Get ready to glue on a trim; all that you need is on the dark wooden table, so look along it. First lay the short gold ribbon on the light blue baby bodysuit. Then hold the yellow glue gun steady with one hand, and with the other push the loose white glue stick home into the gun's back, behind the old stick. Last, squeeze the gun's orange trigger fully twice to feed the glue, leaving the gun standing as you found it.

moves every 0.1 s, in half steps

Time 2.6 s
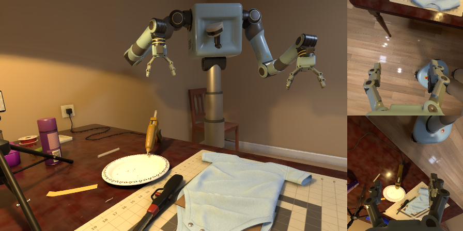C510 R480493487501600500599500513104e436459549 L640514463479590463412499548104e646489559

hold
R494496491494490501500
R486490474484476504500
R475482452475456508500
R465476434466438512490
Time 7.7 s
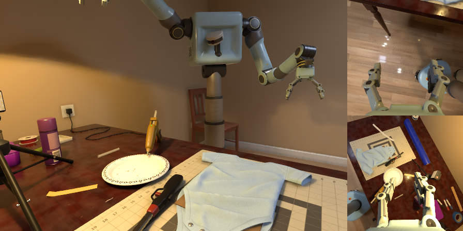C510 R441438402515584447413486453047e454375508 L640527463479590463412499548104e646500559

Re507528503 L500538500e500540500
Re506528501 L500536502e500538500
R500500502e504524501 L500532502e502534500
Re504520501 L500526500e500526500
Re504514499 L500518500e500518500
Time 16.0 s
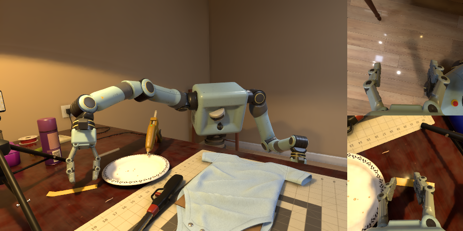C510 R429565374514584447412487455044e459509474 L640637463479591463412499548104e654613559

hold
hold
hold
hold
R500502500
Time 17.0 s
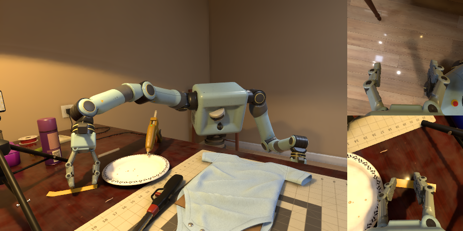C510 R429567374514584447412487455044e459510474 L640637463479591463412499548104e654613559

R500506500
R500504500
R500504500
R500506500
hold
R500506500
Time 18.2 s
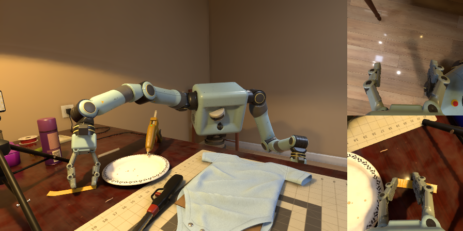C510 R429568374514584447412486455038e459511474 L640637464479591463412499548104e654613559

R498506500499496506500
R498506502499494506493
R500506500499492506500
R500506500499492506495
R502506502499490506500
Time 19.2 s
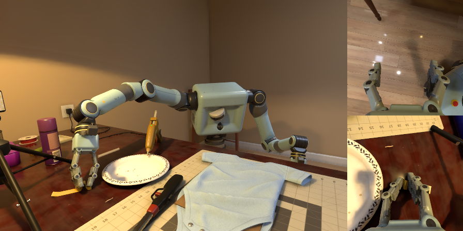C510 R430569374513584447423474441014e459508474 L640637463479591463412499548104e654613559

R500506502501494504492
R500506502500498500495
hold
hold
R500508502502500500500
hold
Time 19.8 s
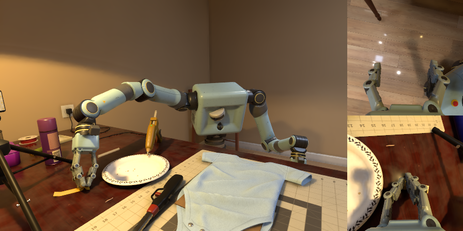C510 R430569374512583446426472439002e458508475 L640637463479591463412499548104e654613559

hold
hold
R502506502
hold
R500508502
hold
hold
hold
hold
R500506502
hold
hold
R500508502
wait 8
R500506502
hold
R500508500
hold
hold
R500506502
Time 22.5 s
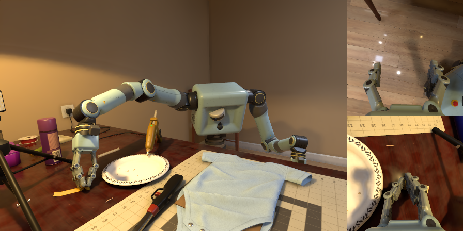C510 R430569374512584447426472439002e459508475 L640637463479591463412499548104e654613559

hold
hold
hold
R500508502
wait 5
R500506502
hold
hold
R500508500
hold
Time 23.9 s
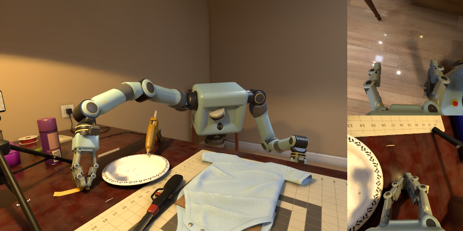C510 R430569374512584447426472439002e458508475 L640636463479591463412499548104e654613559

hold
R500506502
hold
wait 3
R504490507
R506474517
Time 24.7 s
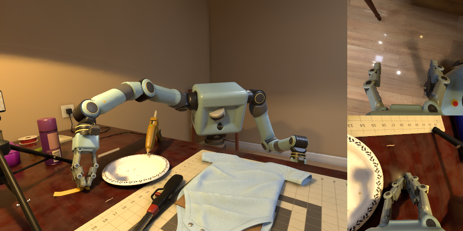C510 R430568375512584447426473439002e458507475 L640637463479591463412499548104e654613559

R509458523
R511454528
R511456530
R512458534
R515460538
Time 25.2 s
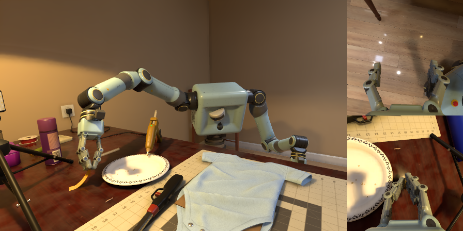C510 R433558381513584447426472439002e454494485 L640637463479591463412499548104e654613559

R515462540
R517464539
R515464538
R511470532
R510476524
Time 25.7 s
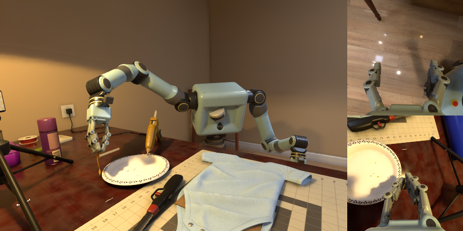C510 R436548391512584447426472439002e448486498 L640637463479591463412499548104e654613559

R507488515
hold
hold
hold
hold
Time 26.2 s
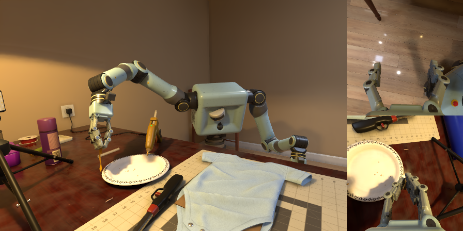C510 R437547393513584447426473439002e448485500 L640637463479591463412499548104e654613559

hold
hold
hold
hold
R500496500 L500496500
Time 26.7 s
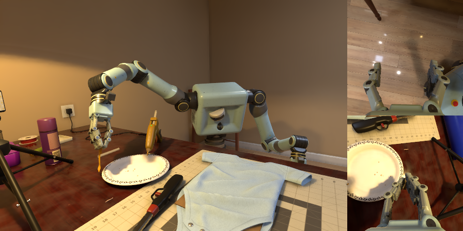C510 R437547393513584447426473439002e448485500 L640637463479591463412499548104e654613559

R498488502e500492502 L500488500e500492500
R498478502e502482502 L500480500498500500500e498482500
R500470502e504474501 L500472500e496474501
R500466502e506468501 L500468500e494468501
R500462502500500500500e506462501 L502460500e494462499
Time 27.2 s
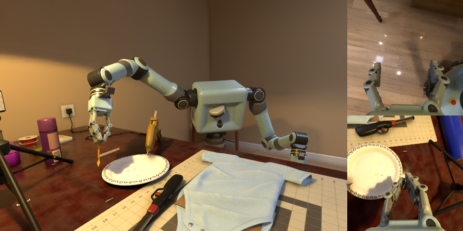C510 R437541393513584447426473439002e449480500 L640631463479590462412500548104e653608558

R500452502498500500500e506458501 L500454500e494456499
R500448502e508456500 L500450500e495456497
R500444502e510456500 L500446500e497456497
R500450500e510458498 L500450500e496456499
R500454500e508458498 L500454500e494456501
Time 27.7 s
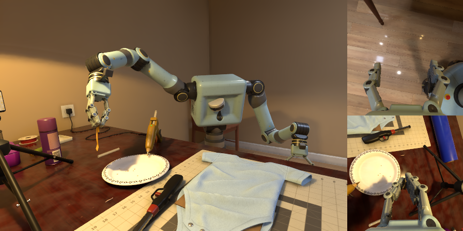C510 R437529393513583446426472439002e451468500 L640619463479590462412500548104e652597558

R500456500e508460498 L500456502e492456502
R500456502e506460499 L500456502e494456501
R500456502e506460499 L500456502e494456501
R500456502e508460498 L500454500e494456501
R500456500e508460498 L500456500e494456501
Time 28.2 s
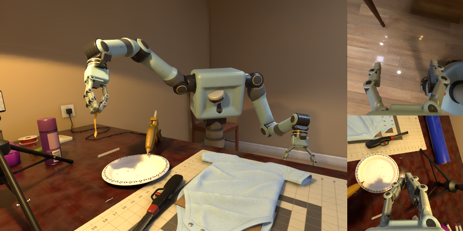C510 R437517393513583446426472439002e453458499 L640606463479590462412500548104e651585558

R500454500e508460498 L500456500e494456501
R500456500e506462499 L500458500e494456501
R500454500e506462499 L500454500e496456501
R500458502e506462499 L500456502e496456501
R500458500e506462499 L500458502e494456501
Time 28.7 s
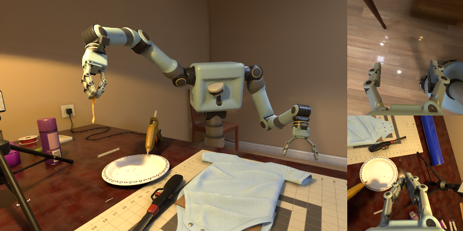C510 R437506393513583446426472439002e455448499 L640596463479590462412500548104e650573558

R500458500e506462499 L500460502e495456503
R500456500e506462499 L500456500e494456501
R500454502e506462499 L500456500e494456501
R500456502e506462499 L500458500e494456501
R500456500e506462499 L500456502e496456501
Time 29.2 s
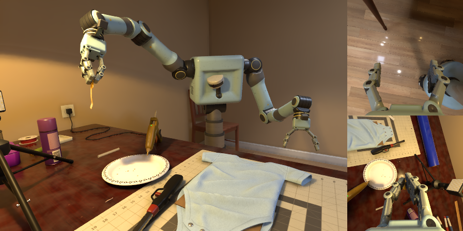C510 R437494393513584446426472439002e456438499 L640584463479590462412499548104e649562558

R500458500e505464497 L500456502e496456501
R500460500e503464497 L500458502e496456501
R500458500e504464499 L500458500e496456501
R500456502e506462499 L500454500e496456499
R500454502e506462499 L500454500e498456498
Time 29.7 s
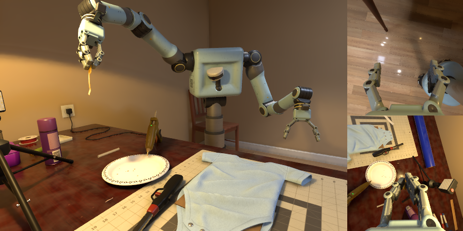C510 R437483393513583446426472439002e457428498 L640573463479590462412499548104e648551558

R500458500e503464497 L500458500e496456501
R500458500e505464497 L500458502e496456501
R500458500e503464497 L500458502e496456501
R500456502500500500500e503464497 L500458502e496456501
R500458502e503464497 L500460500e496456501
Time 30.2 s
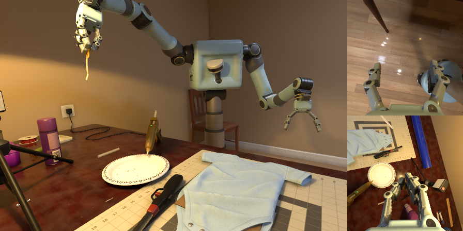C510 R437474393513584446426472439002e459419498 L640563463479590462412500548104e647539558

R500458500e503464497 L500458500e496456499
R500458500e503464497 L500456500e498456498
R500458502e503464497 L500458502e498456500
R500460502e503464497 L500460502e496458501
R500464500500500500500e503464497 L498466502e494458501
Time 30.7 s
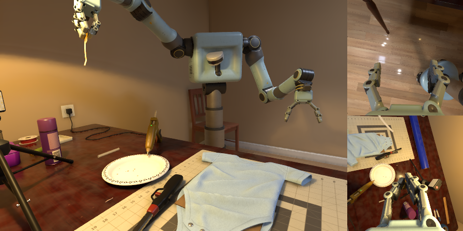C510 R437462393513584447426473439002e459409497 L640552463479590462412500548104e647528559

R502472500e502468498 L500472500e495460503
R502482500e502476498 L500480500e496472501
R500488500e500488500 L500488502e498484500
L500494502
hold
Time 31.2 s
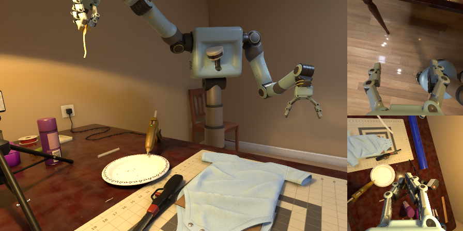C510 R437458392513584447426473439002e460404497 L640548463479590463412499548104e646522559

R500498502
hold
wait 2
R505506511498512482500
R507514521493524461500
R509522533490538439500
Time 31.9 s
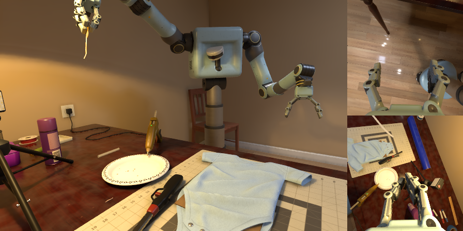C510 R438459394516582445420478443002e456403500 L640547463479590462412499548104e646522559

R513526540489548427500
R518530543488550421500
R518528541489550423500
R517526537489548425500
R516524535492546428500
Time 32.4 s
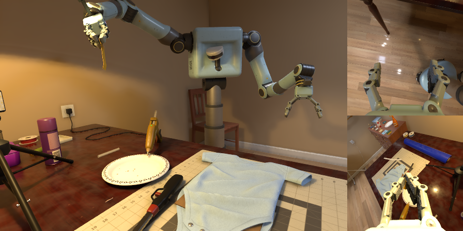C510 R442466403535558426407533482002e436406520 L640547463479590462412499548104e646522559

R516524533495544431500
R515522529496542437500
R514522527497538441500
R514522524500534445500
R515520519500532447500
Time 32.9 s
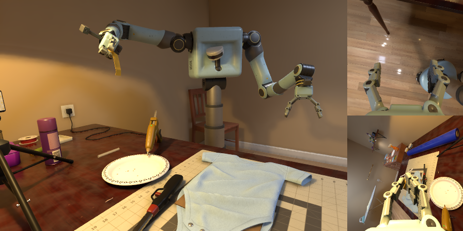C510 R446472411530534411439579510002e422426537 L640547463479590462412499548104e646522559

R514520517503532448500
R520526514505534441500 L500500500502500500500
R521528512508536435500
R528538504512540426500
R536540496517542420500
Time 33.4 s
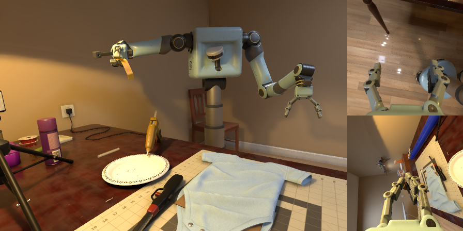C510 R451479414514527405501596527002e421457545 L640547463479591463412499548104e646522559

R548550485525542412500
R554554475531542409500
R544542478524528433500
R523520491512512471500
hold
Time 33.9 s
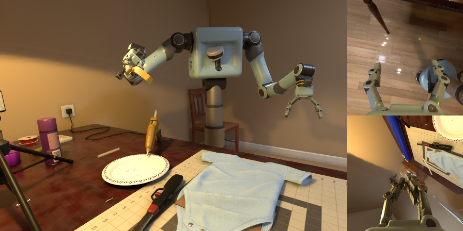C510 R462489409507539408563570535002e437489536 L640548463479591463412499548104e646522559

hold
hold
hold
hold
R523518483513516466500 L500498502
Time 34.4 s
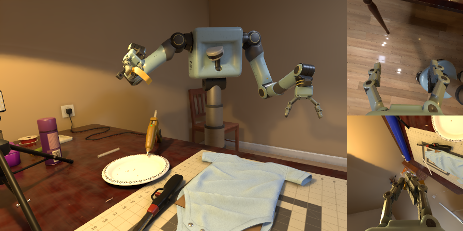C510 R462489410507539408562570535002e436489536 L640547463479591463412499548104e646522559

R549538462528532432500
R570550449536542414500
R574548446540544415500
R574546448541546419500
R576544448541550421500 L498498500
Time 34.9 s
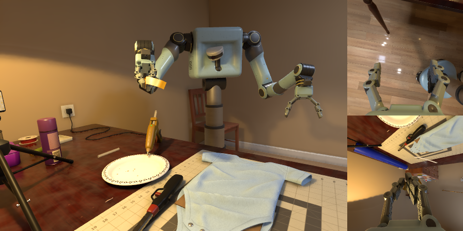C510 R477501398511560421599504517002e463501514 L640547463479591463412499548104e646522559

R578544447542554425500
R580544447543556427500
R581542451542560431500
R582542455542562433500
R583544459541566435500
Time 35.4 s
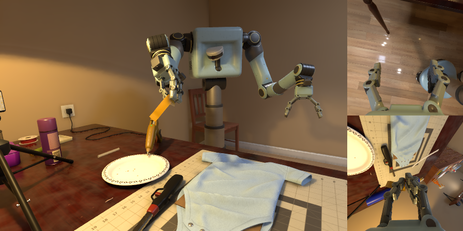C510 R498513384521577439575447459002e487493494 L640547463479591463412499548104e646522559

R583546461539570438500
R583550469538572440500
R585554477538574442500
R586566489537578444500
R586578501533578447500
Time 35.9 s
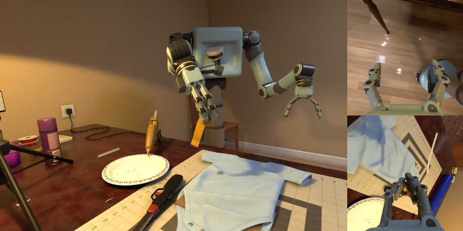C510 R521526376530582452501449414002e502478484 L640547463479591463412499548104e646522559

R579596521529566456500
R566604536521552466500
R545598545512530481500
R528580543505512493500
R514558536
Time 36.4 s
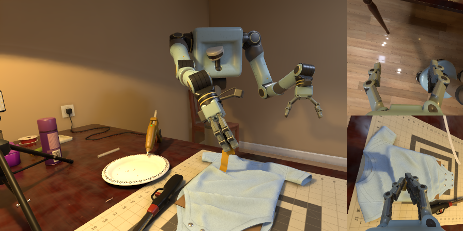C510 R537550385532583454457470415002e510487489 L640547463479591463412499548104e646522559

R511548532
R511542530498498500500
R513540530
R513538530
R512532526500500500527
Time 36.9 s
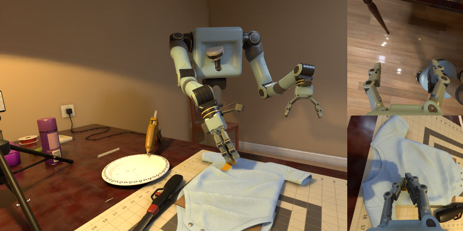C510 R540561393533582454458469415002e512497496 L640547463479591463412499548104e646522559

R508520517
hold
hold
hold
hold
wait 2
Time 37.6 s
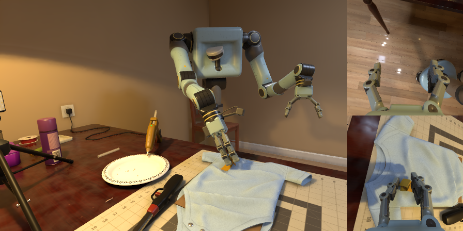C510 R541564395533582454458469415030e512499498 L640547463479591463412499548104e646522559

R497482505
R492462510
R489438515
R486424520
R467414524501494506500
